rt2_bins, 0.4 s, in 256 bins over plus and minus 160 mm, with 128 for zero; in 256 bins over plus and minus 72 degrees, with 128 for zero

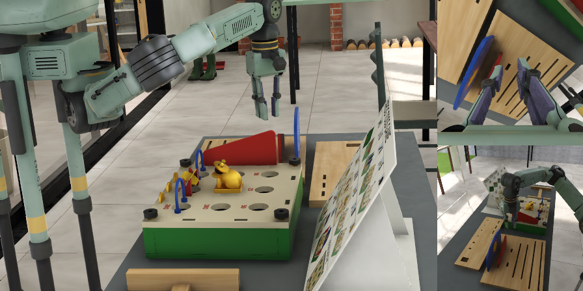R 648 77 168, 0 0 -100, -83 -56 0, 24. Base. Camera 876 -1640 611, -20 94 -29, 98 18 -7

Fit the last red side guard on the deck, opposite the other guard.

0 137 173 114 128 128 100 204 128 128 128
